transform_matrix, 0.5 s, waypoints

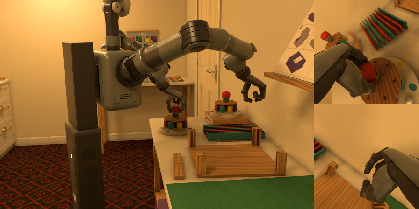R 569 -332 244, 0 0 -100, 94 -35 0, 5, tips 17 31 108, 25 61 109, 6 44 75, -13 41 66. L 453 159 123, 0 1 -100, -92 40 1, 43, tips 17 -17 123, 26 -76 124, 6 -76 124, -13 -42 57. Base. Camera -430 -1401 560, 43 88 -22, 89 -45 -2
right matrix: 0.346 0.938 -0.002 0.569 0.938 -0.346 0.000 -0.332 -0.001 -0.002 -1.000 0.244; gripper: 0.005; thumb: 0.017 0.031 0.108; index: 0.025 0.061 0.109; middle: 0.006 0.044 0.075; ring: -0.013 0.041 0.066
left matrix: -0.397 -0.918 -0.003 0.453 -0.918 0.397 0.011 0.159 -0.009 0.007 -1.000 0.123; gripper: 0.043; thumb: 0.017 -0.017 0.123; index: 0.026 -0.076 0.124; middle: 0.006 -0.076 0.124; ring: -0.013 -0.042 0.057
base: 0.000 0.000 0.000

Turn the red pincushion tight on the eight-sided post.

right matrix: 0.345 0.938 0.001 0.568 0.938 -0.345 -0.004 -0.333 -0.004 0.003 -1.000 0.245
left matrix: -0.498 -0.867 -0.005 0.453 -0.867 0.498 0.000 0.159 0.003 0.004 -1.000 0.122; gripper: 0.028; thumb: 0.018 -0.028 0.121; index: 0.026 -0.070 0.123; middle: 0.006 -0.071 0.123; ring: -0.013 -0.041 0.057
base: 0.000 0.000 -0.001
